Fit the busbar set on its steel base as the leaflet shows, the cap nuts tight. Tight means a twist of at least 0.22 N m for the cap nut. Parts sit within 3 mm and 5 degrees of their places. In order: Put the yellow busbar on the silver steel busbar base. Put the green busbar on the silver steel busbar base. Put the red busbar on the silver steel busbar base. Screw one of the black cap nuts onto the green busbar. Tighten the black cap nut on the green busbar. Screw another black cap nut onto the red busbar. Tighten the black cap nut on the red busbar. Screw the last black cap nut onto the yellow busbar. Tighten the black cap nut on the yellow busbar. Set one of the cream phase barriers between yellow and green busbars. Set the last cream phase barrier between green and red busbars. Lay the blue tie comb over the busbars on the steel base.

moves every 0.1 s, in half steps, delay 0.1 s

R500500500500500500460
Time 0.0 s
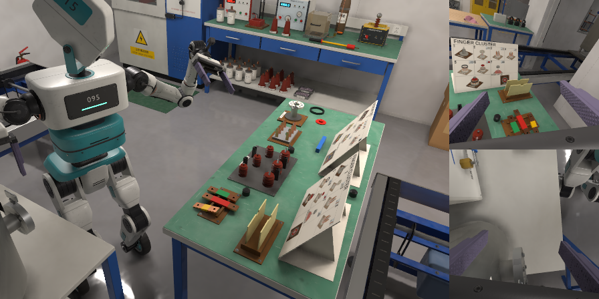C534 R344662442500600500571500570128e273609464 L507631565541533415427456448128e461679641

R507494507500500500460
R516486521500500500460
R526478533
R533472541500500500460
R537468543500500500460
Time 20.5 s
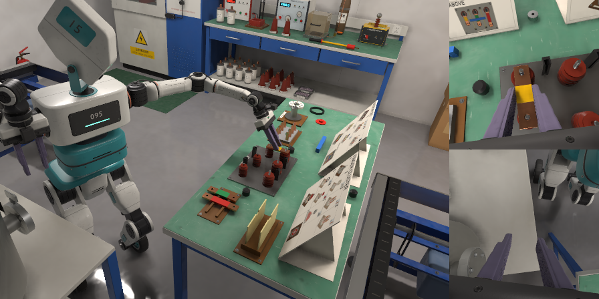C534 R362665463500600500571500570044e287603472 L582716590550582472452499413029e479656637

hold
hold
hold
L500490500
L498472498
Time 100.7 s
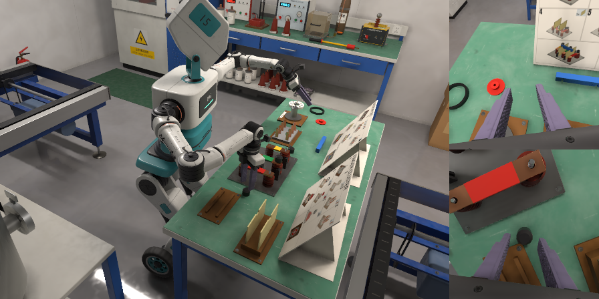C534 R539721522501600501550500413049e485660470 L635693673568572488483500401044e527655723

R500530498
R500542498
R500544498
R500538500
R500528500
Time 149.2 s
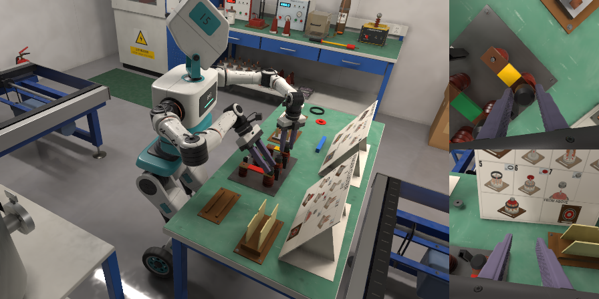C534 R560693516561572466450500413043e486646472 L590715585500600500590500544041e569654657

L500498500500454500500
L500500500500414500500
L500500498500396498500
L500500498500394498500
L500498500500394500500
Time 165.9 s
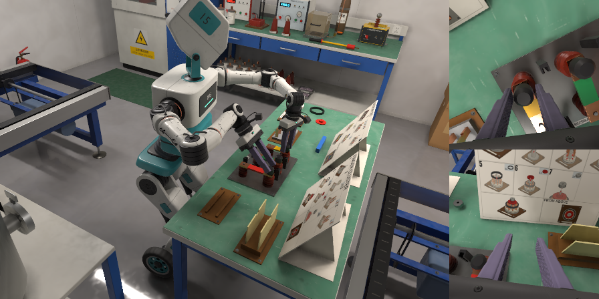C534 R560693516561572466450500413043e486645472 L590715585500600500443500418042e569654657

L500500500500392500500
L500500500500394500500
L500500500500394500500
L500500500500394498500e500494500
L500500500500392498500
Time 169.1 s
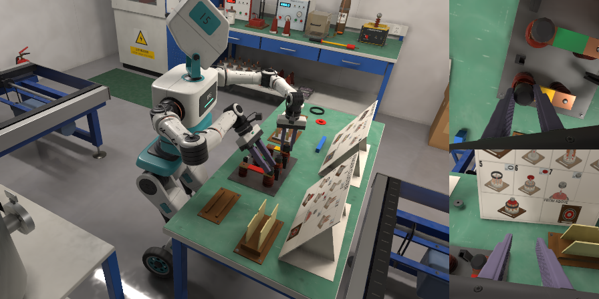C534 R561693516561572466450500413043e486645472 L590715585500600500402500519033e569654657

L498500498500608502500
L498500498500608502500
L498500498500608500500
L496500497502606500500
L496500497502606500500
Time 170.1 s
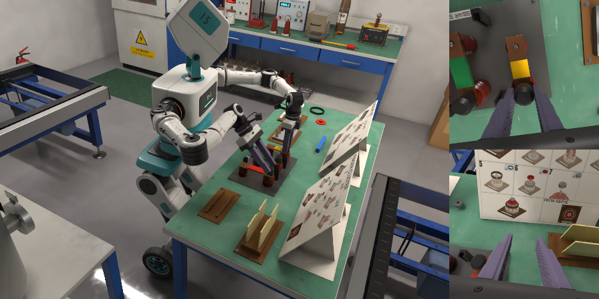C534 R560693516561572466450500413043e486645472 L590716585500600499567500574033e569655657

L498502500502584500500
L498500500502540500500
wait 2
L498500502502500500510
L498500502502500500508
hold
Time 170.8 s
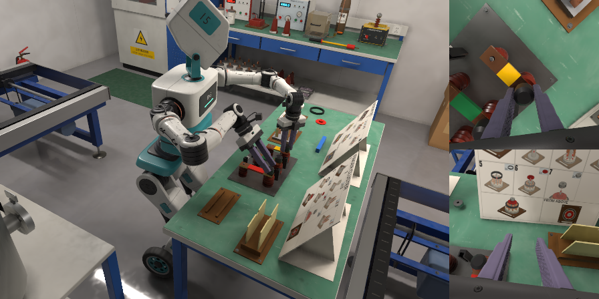C534 R561693516561572466450500413043e486645472 L590716585500600499590500544033e569655657

hold
hold
L500500500
L502500500500492500500
L502500500500454500500
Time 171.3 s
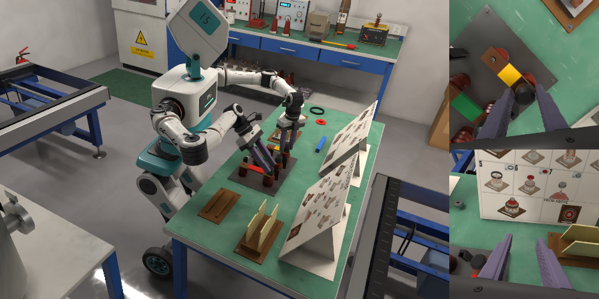C534 R560693516561572466450500413043e486645472 L590716585500600500589500546041e569655657

L500500500500416500500
Re500502500 L500500500500398500500e500492500
L500500500500394500500
L500500500500392500500
L500500500500392500500
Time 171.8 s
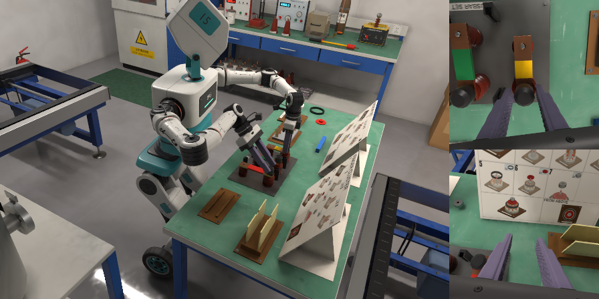C534 R560693516561572466450500413043e486645472 L590716585500600500518500598041e569654657

L500500500500392500500
L498500500500394500500
L498500500500394500500
L500500500500394500500
L500500500500394500500
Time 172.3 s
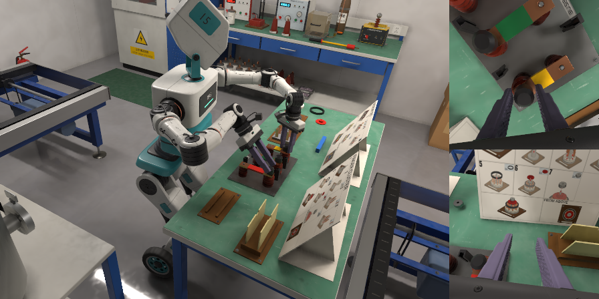C534 R560693516561572466450500413043e486645472 L590716585500600500427500568041e569654657

L500500500500392500500
L500500500500392498500
L500500500500394498500
L500500500500394500500
L500500500500392500500
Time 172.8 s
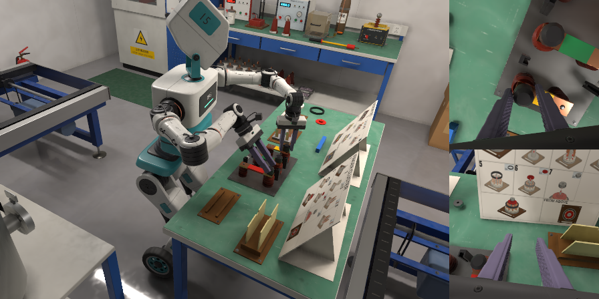C534 R560693516561572466450500413043e486645472 L590716585500600500403500474041e569654657

L500500500500392500500
L500500500500394500500e500496500
L500500500500394500500
L500500500500394498500
L500500500500394498500
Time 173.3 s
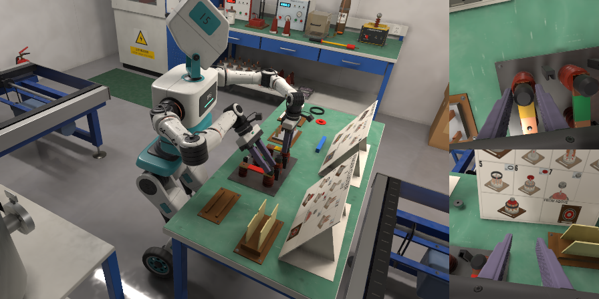C534 R560693516561572466450500413043e486645472 L590716585500600500461500408041e569654657

L500500500500392500500
L500500500500392500500
L500500500500394500500
L500500500500394500500
L500500500500400500500e500494498
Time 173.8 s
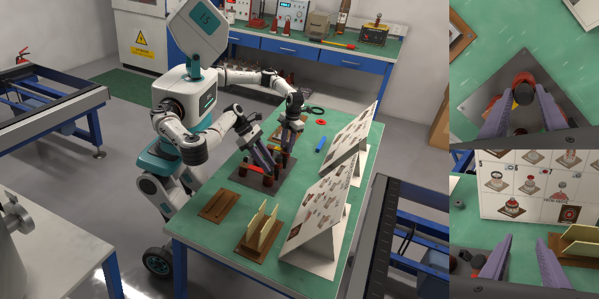C534 R560693516561572466450500413043e486645472 L590716585500600500565500424041e569654657

L500500500500438500500
L500500500500478500500
hold
L500500500500500500460
hold
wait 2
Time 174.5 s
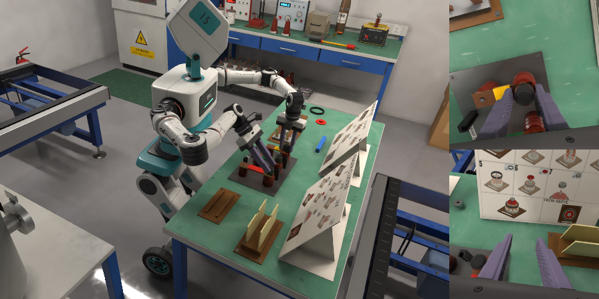C534 R560693516561572466450500413043e486645472 L590716585500600500583500445041e569654657

hold
hold
L500500500500508500500
L500500500500546500500
L500500500500588500500
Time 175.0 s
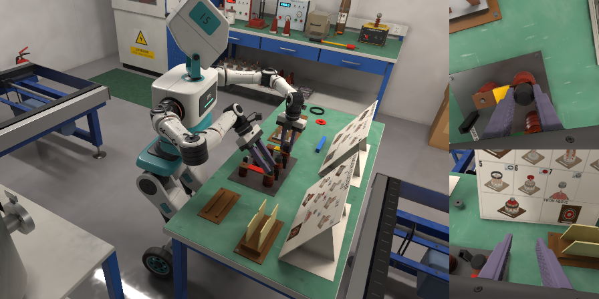C534 R560693516561572466450500413043e486645472 L590716585500600500574500433033e569654657

L500500500500606500500
L500500500500610500500
L500500500500610500500
L500500500500610500500
L500500498500610500500
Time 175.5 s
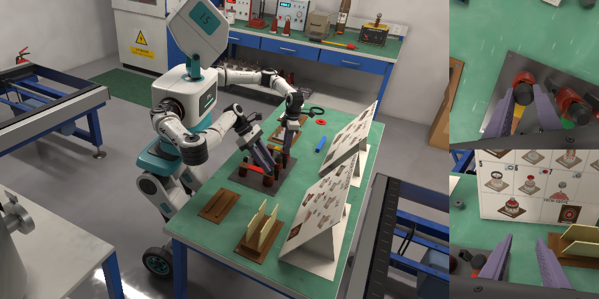C534 R560693516561572466450500413043e486645472 L590716585500600500482500402033e569654657

L500500498500610500500
L500500498500610500500
L500500498500610500500
L500500498500610500500
L500500498500610500500
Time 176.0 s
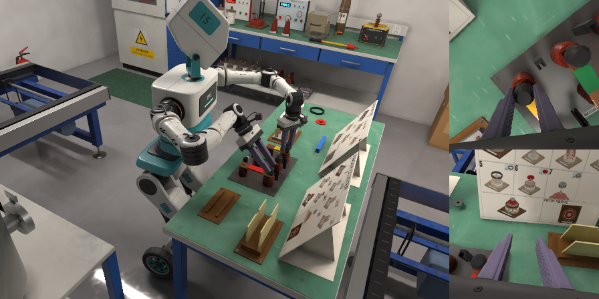C534 R560693516561572466450500413043e486645472 L590716585500600500406500465033e569654657

L498500498500610500500
L498500498500612500500
L498500498502612500500
L498502498502610500500
R500500500 L498502498500610500500
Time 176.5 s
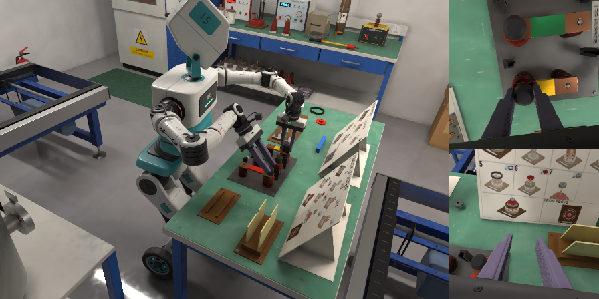C534 R560693516561572466450500413043e486645472 L590716585501600500422500563033e569655657

L498502498500610502500
L496502497502610502500
L496502497502610502500
L496502497502612502500
L496502499502604500500
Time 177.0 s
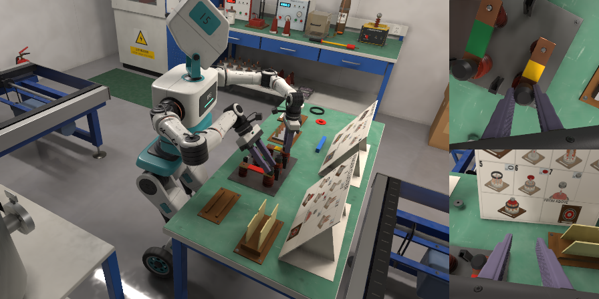C534 R561693516561572466450500413043e486645472 L590716585501600500504500600033e569655657

L496502499502566500500
hold
L500500498500510502500
hold
hold
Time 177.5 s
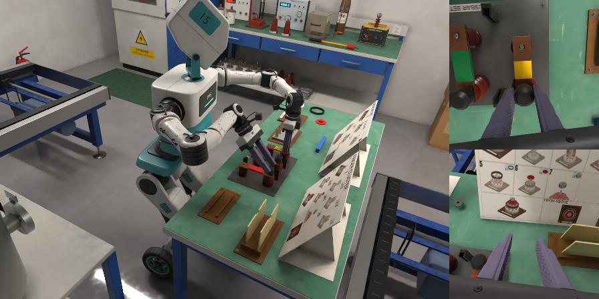C534 R560693516561572466450500413043e486645472 L590716585500600500540500592033e569655657

R497502483500486502483 L500500498498506500511
R494504464500468502500 L500498498
R489506447500452502500 L500482498
R486508441499440504500 L500464500500502500500
R484506442499438504500 L497454506497488504500
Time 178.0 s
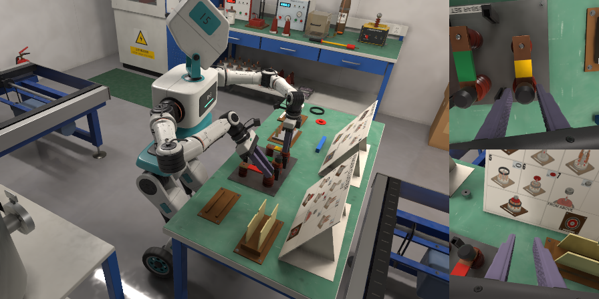C534 R558695506567573487481499402026e460650463 L590712585500600500541500591044e569653657

R483504446500440502500 L497450508492472511500
R485504448500442502500 L498452510487460514500
R485504448500444502500 L498460512485452516500
R485504448497444504500 L497466514484446519500e494494544
R483506446497442504500 L498472520484442521500
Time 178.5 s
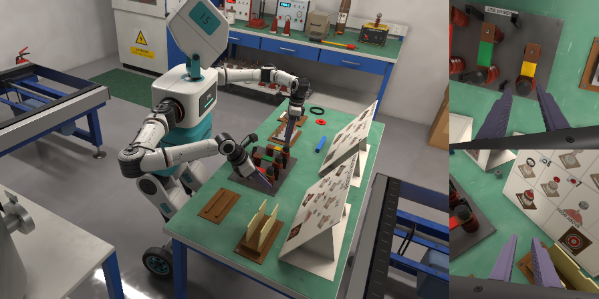C534 R554696491562575522534499406026e439654464 L589700588490598486503514599044e568650665

R480506445499438504500 L500478524484440521500
R476506441499434504500 L501482529482438521500
R475506434497432504500 L502486535480434523500
R477506439498440502500e574494497 L503490537480432523500
R478506451498452502500e567490500 L503492537482434523500
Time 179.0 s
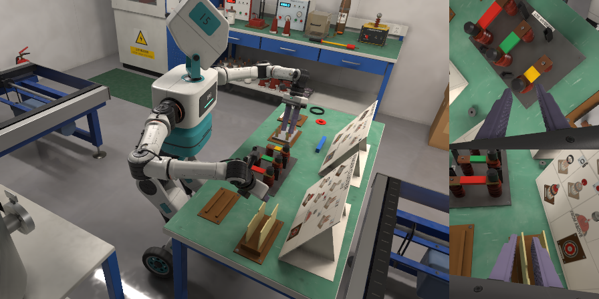C534 R548697475538577552580500441026e451654463 L590695596486591461443525578044e563654685

R485504469498470502500 L503494537482436523500
L505496538482438523500
R498502498498498502500 L507498540482438523500
L507496542482434523500
L510496547480432523500
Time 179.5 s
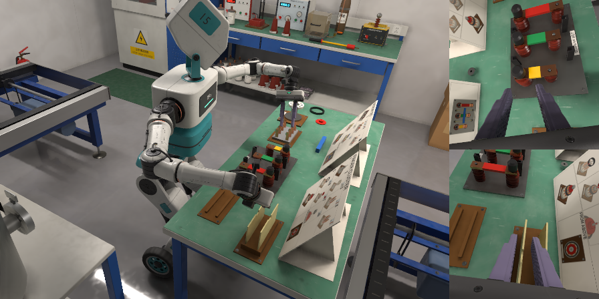C534 R546698471530577556588500452026e457653463 L591694605496581442407519533044e553657702

L509496548480430523500
L508498544482438521500
L508498536485450518500
L506500523490468512500
hold
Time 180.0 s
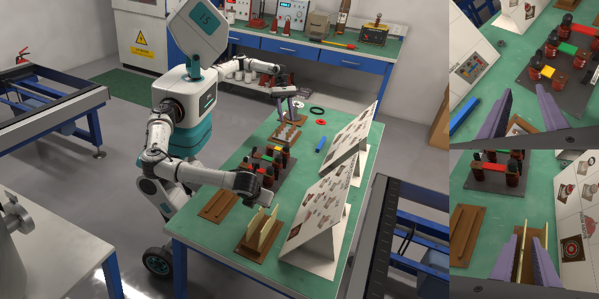C534 R546698471530577556588500452026e457653463 L593693617518572433403500474044e533657719

L502500500500498502500
hold
L500500500
R500512498
R501530496
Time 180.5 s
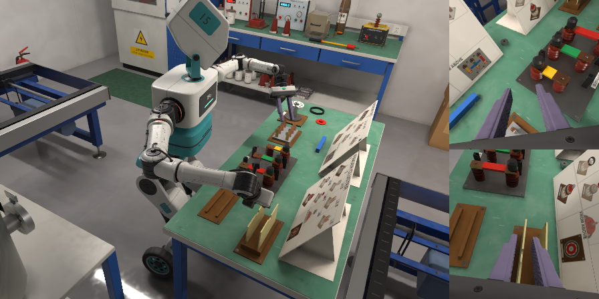C534 R546699471530578555588500452026e457653463 L594693617518572433404500473044e533657719

R499548496
R498556498
R500552498
R500542500
R500526500
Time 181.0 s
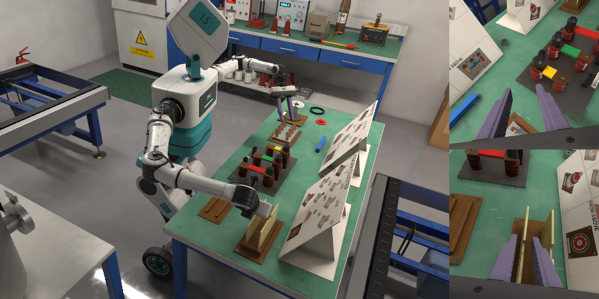C534 R546712470530577556588500452026e457657463 L594693617518572433404500473044e533657719

hold
R500502500
R500500500498500500474
hold
R500500500500500500500
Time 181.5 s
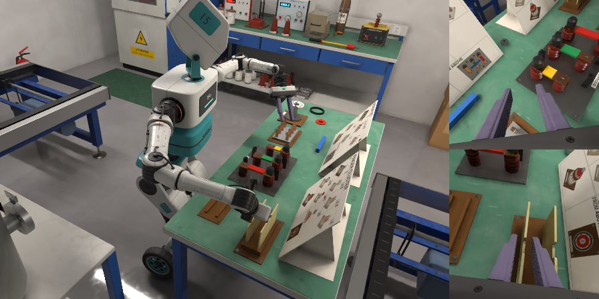C534 R546713470530578555588500452026e457657463 L594693617518572433404500473044e533657719

hold
hold
hold
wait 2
R500482500
R500462502
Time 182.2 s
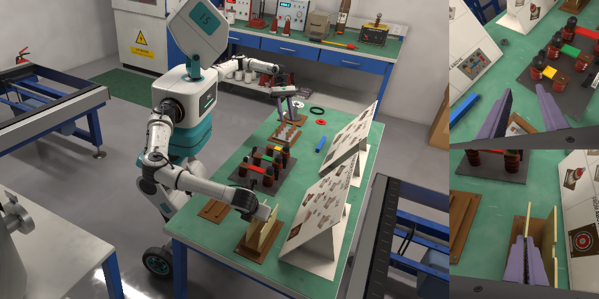C534 R546713470530578555588500452004e457657463 L594693617518572433404500473044e533657719

R502446509500504500500
R507438520500512500500
R514426537500522498500
R517418554500532498500
R520424567502536500500
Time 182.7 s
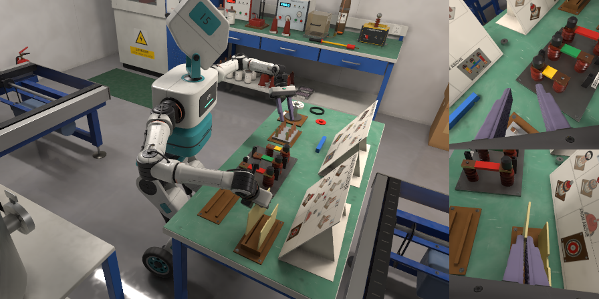C534 R548697476537578551581499441004e450653463 L594693617518572433404500474044e533657719

R523436575502538500500
R524452582502538500500
R525466588502538500500e496486501
R525478594502538498500e510480502
R527488596502538498500
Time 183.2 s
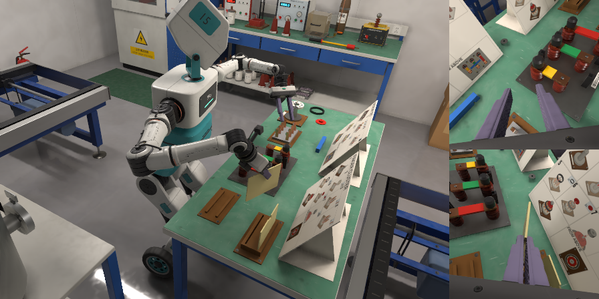C534 R554683498552578534555499417004e448649463 L594693617518572433404500473044e534657719

R525496598502538500500
R524498600502538500500
R526498600502538500500
R525500598502538500500
R525500598502538500500
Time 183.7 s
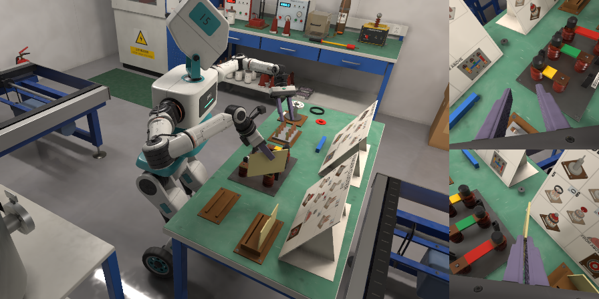C534 R561682522561578516526499403004e463643465 L594693617518572433404500473044e534657719

R524500600502538500500e627442562
R522500600502538498500
R522500600502538498500
R522504600502538500500
R522508602500538500500
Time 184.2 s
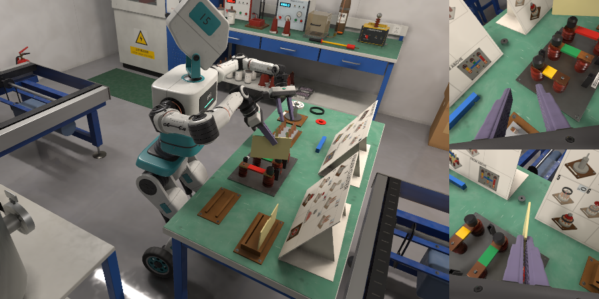C534 R568682549563578494491500400004e497629483 L594693617518572433404500473044e534657719

R520516601500538500500e589474644
R519522597500536498500e569486643
R515532582502530498500
R511542563502522498500
R506544534502512500500
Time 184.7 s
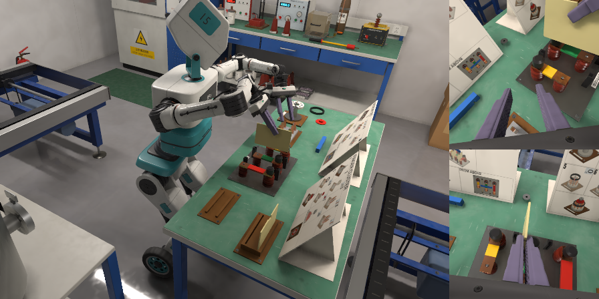C534 R574689576556578472455500411004e521626524 L594693617518572433404500473044e534657719

R502542511500504500500
R500526500
hold
hold
hold
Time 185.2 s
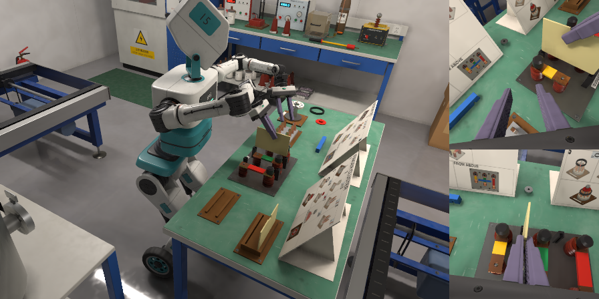C534 R574696579555578470452500412004e523629527 L594693617518572433404500473044e533657719

R500506502
R500514502
R500520502
R498524502
R498534502
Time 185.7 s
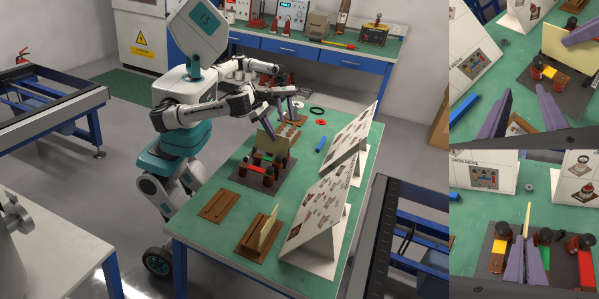C534 R574700579555578470452500412004e524631527 L594693617518572433404500473044e533657719

R500544500
R500546500
R500542500
R500534500
R500526500
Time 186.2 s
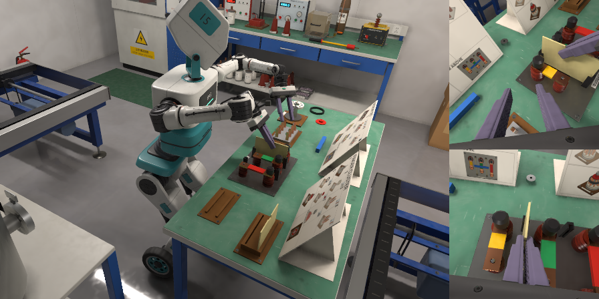C534 R574711579555578470452500412004e526637529 L594693617518572433404500473044e533657719

hold
R498502500
hold
hold
R500502500500500500516
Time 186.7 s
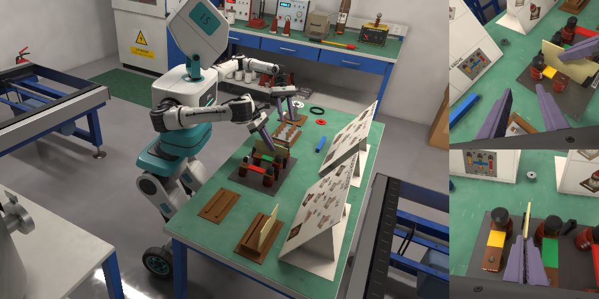C534 R574713579556577470452500412004e526637529 L594693617518572433404500473044e533657719

hold
hold
hold
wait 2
R500488500
R500468500
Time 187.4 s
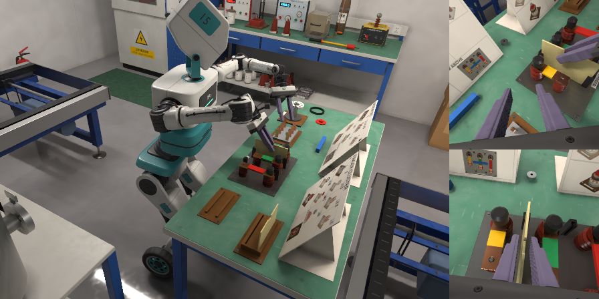C534 R574713579556578470452500412020e526637529 L594693617518572433404500473044e533657719

R500448500500498500506
R500434500500494500500
R497442481500488500500
R495464448500476500500
R494484420500468500500e453484380
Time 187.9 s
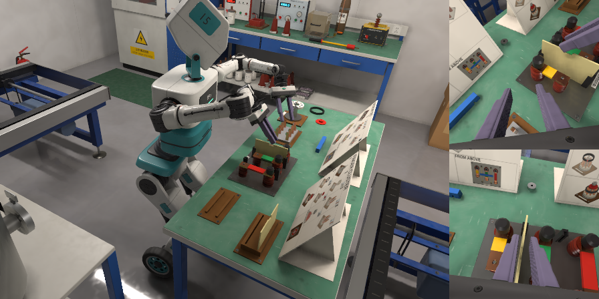C534 R574700578557577473457500410025e523631524 L594693617518572433404500474044e533657719

R491494403500462500500e432492361
R488500398500460500500
R486500398500460498500
R486500398500462498500
R486500398500462498500e367532392
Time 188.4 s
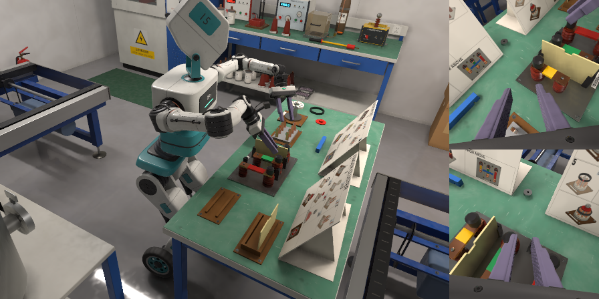C534 R571698553564577494490501400026e502631487 L594693617518572433404500474044e533657719

R486502398500460500500
R486500398500460500500
R487500396498460500500
R486500398498462500500
R486500400500462498500
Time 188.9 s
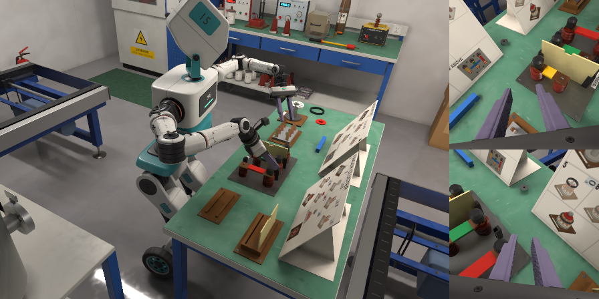C534 R566698522561576521531501405026e462644464 L594693617518572433404500474044e533657719

R484500399500460498500
R482500397498460500500
R482500397498460500500
R482500399498460498500
R482500399500460498500e520500502
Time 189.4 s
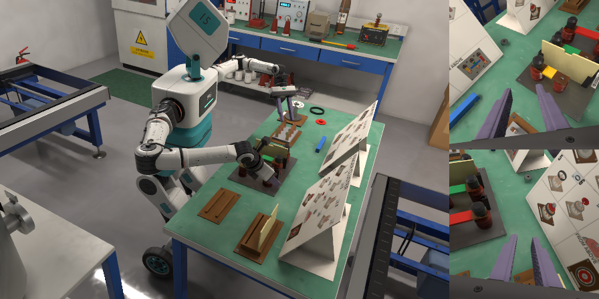C534 R562698494551575542562501422026e453650463 L594693617518572433404500473044e533657719

R482500399500460498500
R485500404498462498500
R485502414498466500500
R488500431498474500500
R492500454498482500500
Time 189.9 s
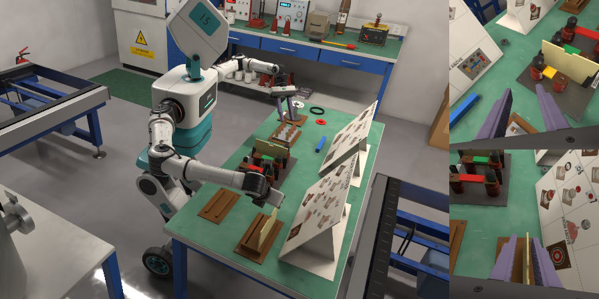C534 R557697468536574557585500447026e468650465 L594693617518572433404500473044e533657719

R496502479
hold
hold
hold
R500514498
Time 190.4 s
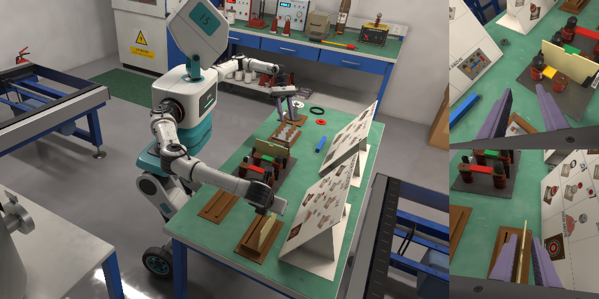C534 R556697464532574559588500452026e471650465 L594693617518572433404500473044e534657719

R500528498498500502500
R500540498
R502544500
R500544500
R500542500
